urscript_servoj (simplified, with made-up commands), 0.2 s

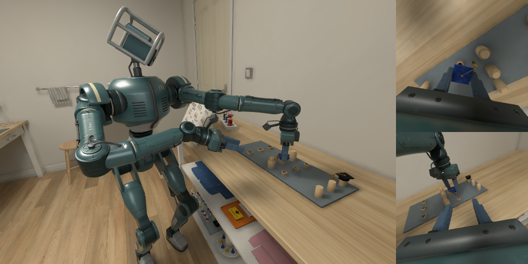R joints 70 18 -84 103 -162 40 -121, 509 142 190, 59 73 -34, 77 -64 -3, 48. L joints 89 -13 98 51 -94 -83 166, 607 345 101, 1 0 -100, -41 91 0, 41. Torso joints 357. Base. Camera 873 -389 484, -70 62 -34, 68 73 -5
right: servoj([1.2163, 0.3153, -1.4733, 1.8005, -2.8243, 0.6909, -2.1078])
right: rq_move(143)
left: servoj([1.5512, -0.2270, 1.7017, 0.8881, -1.6356, -1.4453, 2.9051])
left: rq_move(160)
set_torso([0.357])
set_base([0.000, 0.000, 0.0000])

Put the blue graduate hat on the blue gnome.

left: servoj([1.6050, -0.2441, 1.6793, 1.0600, -1.6405, -1.4937, 2.6127])
left: rq_move(161)
